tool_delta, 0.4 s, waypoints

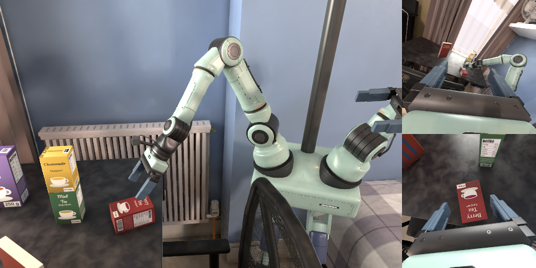R -200 602 816, -57 79 -23, -40 -2 92, 94. L 392 277 669, -100 7 1, -2 -33 94, 94. Camera 1530, 0 45 89, 100 -1 0

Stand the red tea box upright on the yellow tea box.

R450505507503495497501 L500500500
